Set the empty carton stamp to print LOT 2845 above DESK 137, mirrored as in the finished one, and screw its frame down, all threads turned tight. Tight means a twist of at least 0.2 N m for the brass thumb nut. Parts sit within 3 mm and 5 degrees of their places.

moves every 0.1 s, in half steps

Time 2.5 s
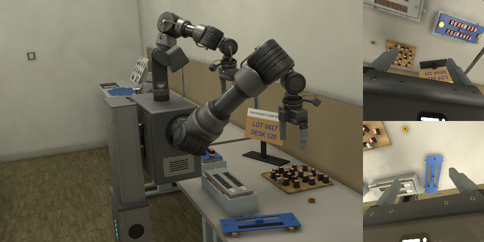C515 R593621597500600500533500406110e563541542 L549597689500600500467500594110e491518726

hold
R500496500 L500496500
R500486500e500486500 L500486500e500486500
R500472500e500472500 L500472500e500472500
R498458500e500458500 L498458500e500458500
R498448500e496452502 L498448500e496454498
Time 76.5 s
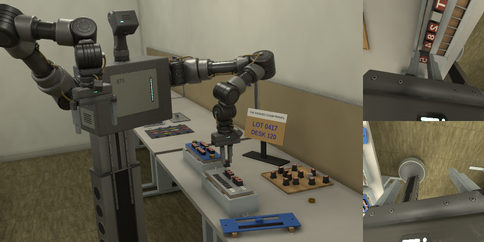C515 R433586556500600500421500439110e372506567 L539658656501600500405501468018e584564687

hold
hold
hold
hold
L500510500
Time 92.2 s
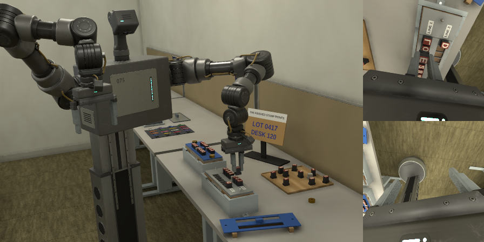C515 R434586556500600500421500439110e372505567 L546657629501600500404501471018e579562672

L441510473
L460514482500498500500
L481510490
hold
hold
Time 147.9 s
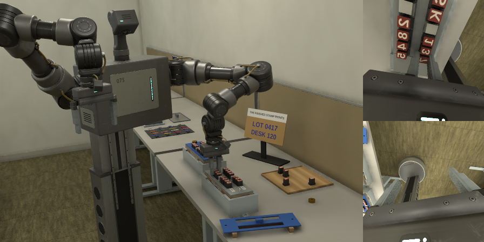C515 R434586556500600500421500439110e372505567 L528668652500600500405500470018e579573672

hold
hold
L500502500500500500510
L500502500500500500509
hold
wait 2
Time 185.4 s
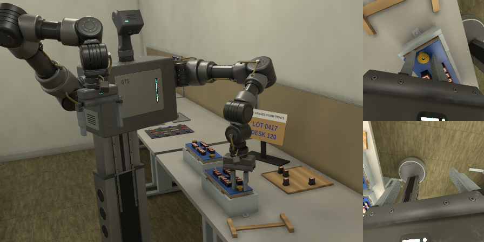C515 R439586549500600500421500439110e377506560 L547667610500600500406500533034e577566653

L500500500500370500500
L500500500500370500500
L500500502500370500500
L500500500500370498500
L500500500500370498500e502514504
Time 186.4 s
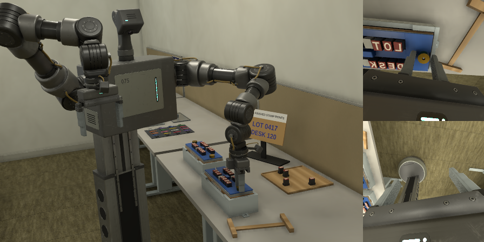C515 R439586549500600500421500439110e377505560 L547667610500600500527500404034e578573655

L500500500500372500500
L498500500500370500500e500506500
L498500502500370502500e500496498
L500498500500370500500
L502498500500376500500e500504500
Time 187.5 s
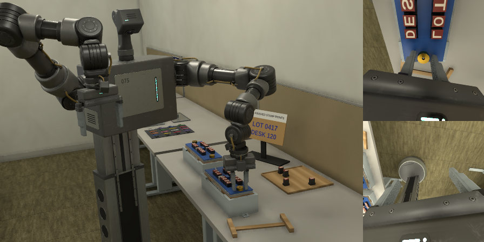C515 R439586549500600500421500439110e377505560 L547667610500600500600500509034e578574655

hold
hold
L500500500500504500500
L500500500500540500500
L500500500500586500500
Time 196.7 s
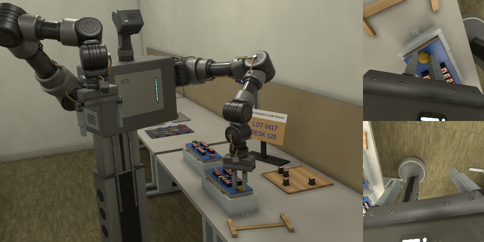C515 R439586549500600500421500439110e377505560 L547667610500600500414500551025e575560650

L500500500500546500500
hold
hold
hold
L498500500500502500511
hold
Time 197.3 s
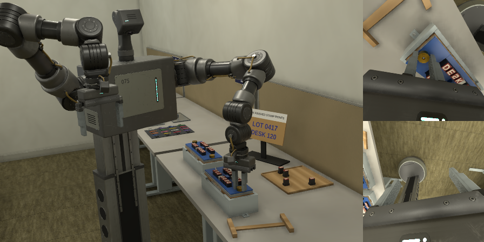C515 R439586549500600500421500439110e377505560 L547667610500600500422500563025e574560650

hold
hold
L500498500
L500480500
L502458500
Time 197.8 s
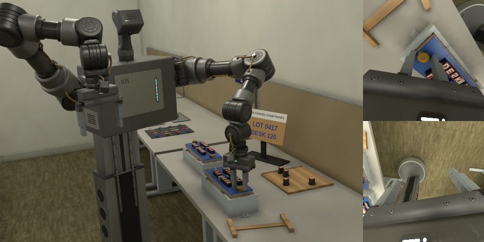C515 R439586549500600500421500439110e377505560 L547665610500600500423500563036e574559650

L500434500
L500420500
L500424502
L500444500
L500470500
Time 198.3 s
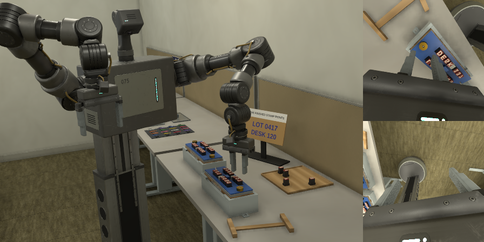C515 R439586549500600500421500439110e377505560 L547649610500600500423500563036e574547654

hold
L500498500
hold
hold
B499500502
B495500510
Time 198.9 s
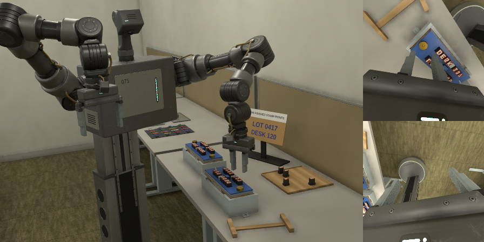C515 R439586549500600500421500439110e377505560 L547649610500600500423500563036e574546654

B488500522
L502500504 B480499536
R501496508 B473499549
B467498560
L499498506 B462498568
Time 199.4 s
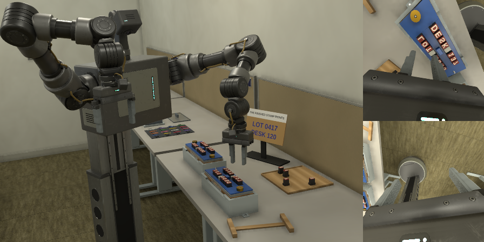C515 R450586558500600500430500429110e387505561 L549649633500600500415500552036e570546681

R500500502 L500498504 B459497575
B457497578
L498498502500498500500 B456497580
B455497579
R498498502 B458497577
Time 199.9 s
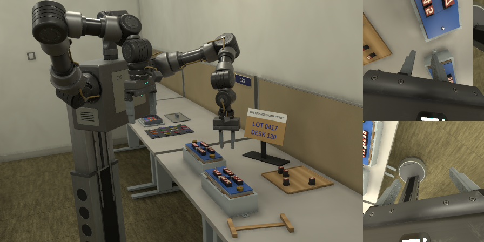C515 R468586582500600500452500412110e407505567 L542649682500600500403500526036e549546733

B460497572
B465497563
R500502496 B470498553
L501500494 B477498541
R501502494 B483499528
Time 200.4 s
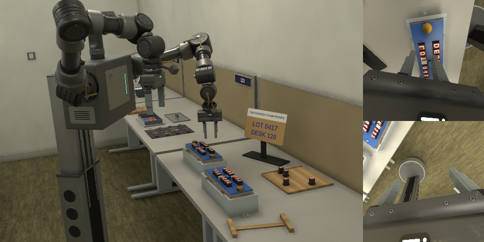C515 R476585604500600500473500404110e420505576 L527649717500600500400500504036e523546769

R501502494 B491499516
R499502494 L503502494500502500500
R500502496
hold
hold
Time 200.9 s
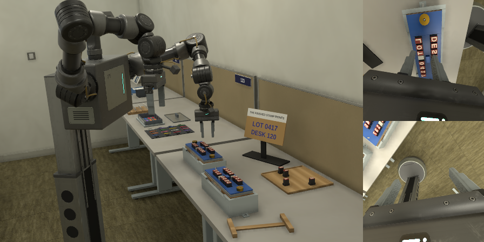C515 R477586606500600500475500403110e421505577 L525649720500600500400500503036e519546772

hold
hold
hold
hold
hold
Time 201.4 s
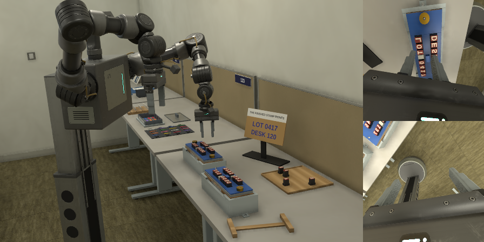C515 R477586606500600500475500403110e421505577 L525649721500600500400500502036e519546772

L496502522500498500500 B500500500
L491504547500494500504
L487508585500486500500
L484512611500480500500
L480514631500476500500e478526632
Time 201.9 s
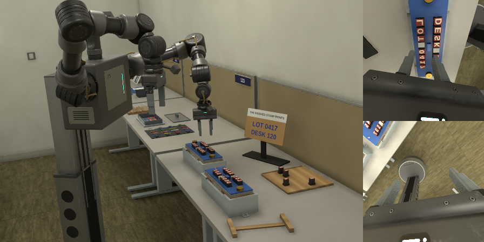C515 R477586606500600500475500403110e421505577 L523650734500600500400500494040e518547786

L477514638500472500500e465530641
L477516640500470500500e452536644
L477518634502470500500e445542635
L480530614502472500500
L482548589500474500500
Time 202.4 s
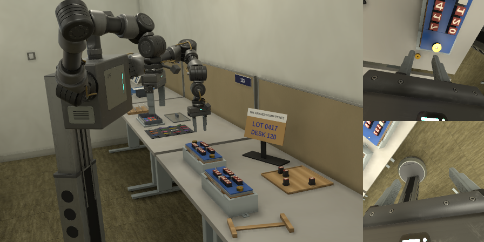C515 R477585606500600500475500403110e421505577 L517655767500600500404500471040e506557819

L489572567500476500500e468558555
L492588557500478500500e473572543
L493590548502482500500e478570532
L493578542500486500500e481550524
L495558532500490500500e489532511
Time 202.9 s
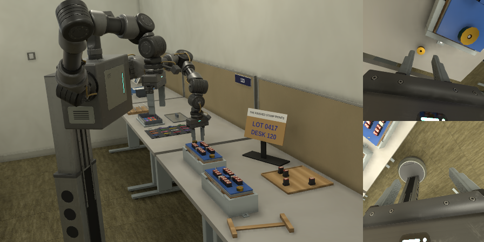C515 R477586606500600500475500403110e421505577 L515674781500600500411500455040e500571829

L496538522e491518511
L497520510e496514504
L500508502500498500500
hold
hold
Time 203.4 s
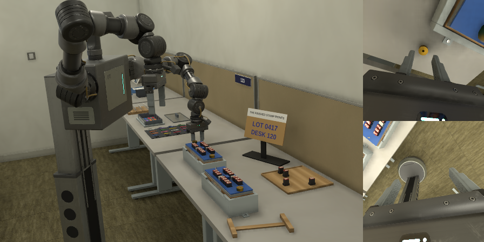C515 R477586606500600500475500403110e421505577 L514679783500600500412500452040e498574830

hold
L500518500500514500500
L500534500500524500500
L500544502500520500500
L500540500
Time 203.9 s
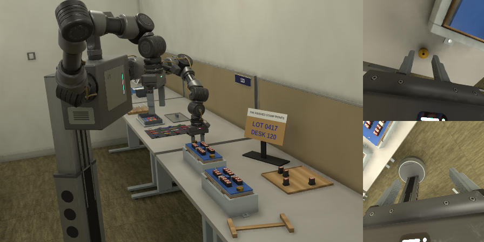C515 R477586606500600500475500403110e421505577 L514685784499600500408500462040e499577829

L500532500e496528502
L500520500500500498476e496524500
Le496514502
hold
hold
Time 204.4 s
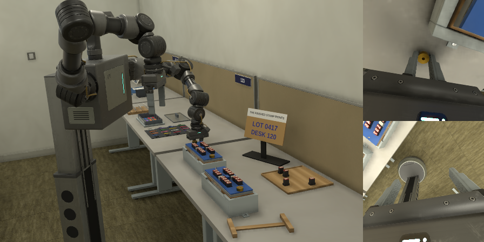C515 R477586606500600500475500403110e421505577 L514689784500600500407500462025e499581829

L500500500
hold
hold
hold
L498494500
L498488498
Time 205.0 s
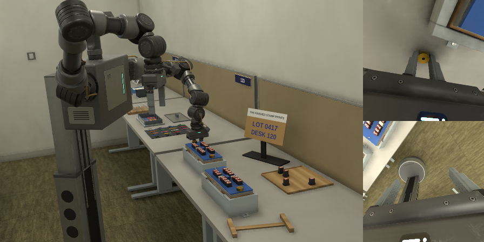C515 R477586606500600500475500403110e421505577 L514689784500600500407500462024e499581829

L500480498
L500472500500498500500
L500446498500480502500
L500418496500458502500
L503388486500430500500
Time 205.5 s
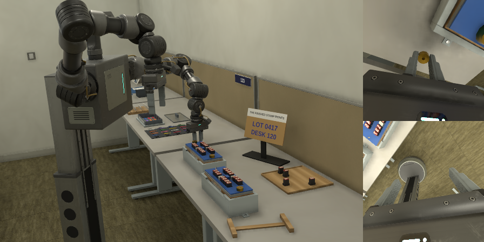C515 R477586606500600500475500403110e421505577 L514676783500600500416500446024e497576832

L503378476500414500500
L506392448500404500500e521444474
L508420422502400502500e546456445
L513458395502394502500e568468411
L515484381500388502500e573470387
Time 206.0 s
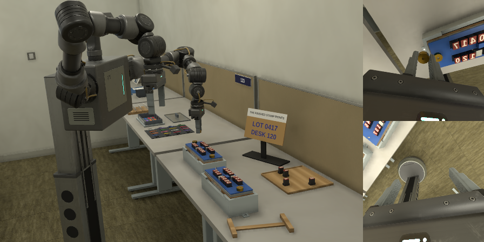C515 R477586606500600500475500403110e421506577 L516656766500600500483500401024e504565824

L515498377500386500500e569476383
L515500381500386500500
L513500383500384500500
L512498385500384500500
L510500384500384500500e531490383
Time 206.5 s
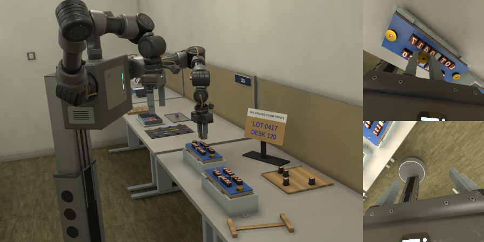C515 R477586606500600500475500403110e421505577 L520656738499600500572501430024e518563795

L512500387500386498500e524486388
L514498385500386498500e516498387
L513498383498384500500e510496390
L513500383498384500500e502496386
L515498379500384498500e497498383
